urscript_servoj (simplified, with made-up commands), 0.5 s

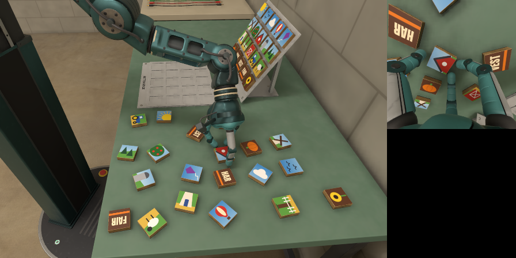R joints -13 32 42 -44 -69 -90, 558 36 842, 1 -3 -100, -47 88 -3, 53, tips 0 -64 153, 17 10 153, -17 10 153. Torso joints 811. Base. Camera 604 -464 1378, -19 70 -69, 96 27 1
servoj([-0.2330, 0.5603, 0.7371, -0.7667, -1.1979, -1.5748])
rq_move(164)
set_thumb([0.000, -0.064, 0.153])
set_index([0.017, 0.010, 0.153])
set_middle([-0.017, 0.010, 0.153])
set_torso([0.811])
set_base([0.000, 0.000, 0.0000])

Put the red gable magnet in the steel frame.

servoj([-0.2333, 0.5793, 0.6745, -0.7798, -1.1662, -1.5397])
rq_move(163)
set_thumb([0.000, -0.065, 0.153])
set_index([0.017, 0.009, 0.153])
set_middle([-0.017, 0.009, 0.153])
set_base([0.000, 0.000, 0.0001])
